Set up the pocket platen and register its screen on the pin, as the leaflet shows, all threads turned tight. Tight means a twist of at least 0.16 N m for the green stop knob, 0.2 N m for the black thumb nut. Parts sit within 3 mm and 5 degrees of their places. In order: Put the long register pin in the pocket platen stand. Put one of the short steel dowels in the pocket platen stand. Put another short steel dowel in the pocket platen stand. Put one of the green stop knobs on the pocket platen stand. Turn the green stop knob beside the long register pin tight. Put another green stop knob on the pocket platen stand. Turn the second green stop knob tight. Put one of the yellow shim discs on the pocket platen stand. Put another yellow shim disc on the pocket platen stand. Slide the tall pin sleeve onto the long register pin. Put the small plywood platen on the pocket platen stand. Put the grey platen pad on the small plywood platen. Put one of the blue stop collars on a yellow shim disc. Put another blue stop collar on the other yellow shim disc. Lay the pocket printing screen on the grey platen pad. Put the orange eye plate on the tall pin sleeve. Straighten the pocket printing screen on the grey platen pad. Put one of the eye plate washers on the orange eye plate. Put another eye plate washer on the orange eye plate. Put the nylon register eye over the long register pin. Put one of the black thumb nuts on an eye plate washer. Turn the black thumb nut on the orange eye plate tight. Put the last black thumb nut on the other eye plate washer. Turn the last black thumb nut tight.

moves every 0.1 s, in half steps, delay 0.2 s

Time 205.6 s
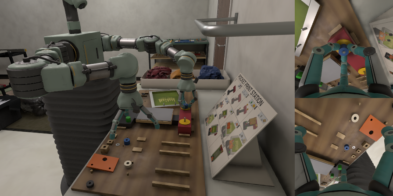C523 R481595406500600500402500520142t500403637i584548637m416548637e420532371 L546610480500600500595500470024t500519647i518490646m482490646e505534535

Lt500508500i505497500m495497500
Lt500506500i504498501m496497500
Lt500504500
hold
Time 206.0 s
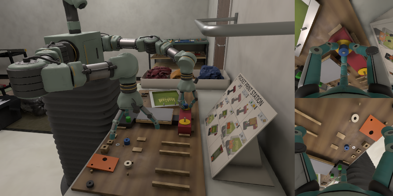C523 R481595406500600500402500520142t500403637i584548637m416548637e420532371 L546610480500600500595500470036t500526647i522487646m477487646e505534535

Rt500502502i498499502m502499502 Li501499500
Rt500507505i494497505m506497505
Rt500512508i490494508m510494508
Rt500512507i489494508m511494508
Ri492495505
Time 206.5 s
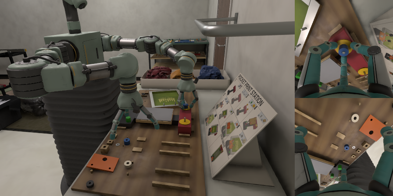C523 R481595406500600500402500520142t500407641i581547640m419547640e420532371 L547610480500600500595500470039t500528647i524486646m476486646e505534535

Rt500504502
hold
hold
R496500506500506500500 L497490503
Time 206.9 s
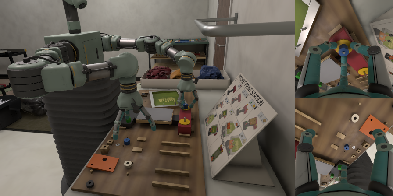C523 R481595406500600500402500520142t500418647i571541646m428542646e420532371 L547610480500600500595500470039t500528647i524486646m476486646e505534535

R493504511500514500500t500504500i496498500m504498500 L495480504
R487514522500528500500t500512500i489494500m511494500 L493462509
R479524531499542498500i490494500m510494500 L485446518
R475536541499558498500t500509500i490494500m509495500 L473436537
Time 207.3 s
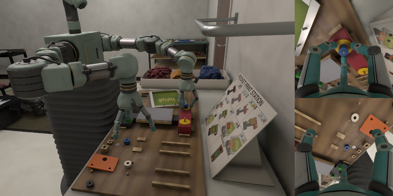C523 R480595407499600500403499524142t500421647i568539647m432540647e420532371 L546609480500600500595500470039t500528647i524486646m476486646e505532536

R471544549500570500500t500506500i490494500m509495500 L458432560
R468550552500578500500t500505500i490494500m509494500 L442440587
R468552552500580500500t500505500i490494500m509494500 L428450607
R469552550500578500500t500507500i490494500m509495500 L419464621
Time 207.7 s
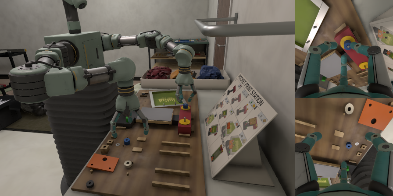C523 R477601413500600500414500552113t500434647i554531647m445532647e420537372 L543600485500600500595500470039t500528647i524486646m476486646e508523548

R472548544500570500500t500508500i490494500m509495500 L411472628
R478540538500560500500t500508500i490494500m510495500 L409480631
R481532528500548500500t500508500i490494500m510494500 L408488634
R486522520500534500500t500509500i489494500m510494500 L408496634
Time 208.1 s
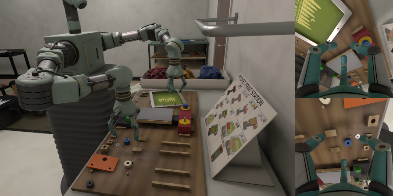C523 R472609420500600500441500581089t500442647i542524647m456526647e421543372 L531594503501600500595499470039t500528647i524486646m476486646e509516571

R490514514500522500500t500509500i489494500m511494500 L410502631
Rt500510500i491495500m511494500 L417506622
Rt500512500i495497500m505497500 L428508605
Rt500512500i497498500m505497500 L444506580
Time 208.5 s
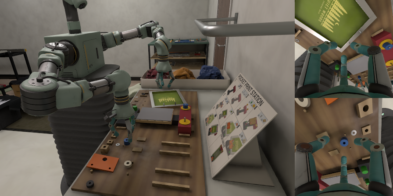C523 R470613423500600500458500591063t500453647i530517647m468519647e422546373 L517593523501600500595499470039t500528647i524486646m476486646e505515593

Rt500507499m502498499 L460506555
Rt500504499i494496498m508495498 L478502532
R498498501t500504500i499500500m501499500
Rt500503499i497499499m503499499
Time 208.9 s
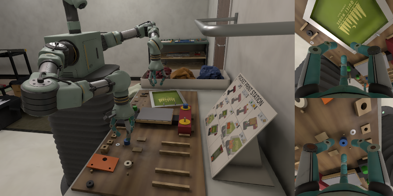C523 R470614423500600500459500591047t500466647i526515647m474515647e422546373 L509595536500600500595500470039t500528647i524486646m476486646e501515603

Rt500507498i493496497m507496497 L497498503
Rt500502500i502501500m498501500
hold
Rm495503502
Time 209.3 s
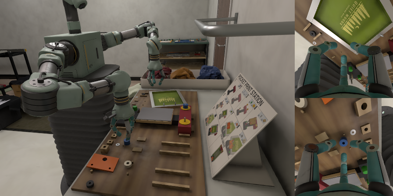C523 R470614423500600500459500591034t500471645i520512645m480512645e422546373 L508595537500600500595500470039t500528647i524486646m476486646e500515604

hold
hold
hold
hold
L500500500
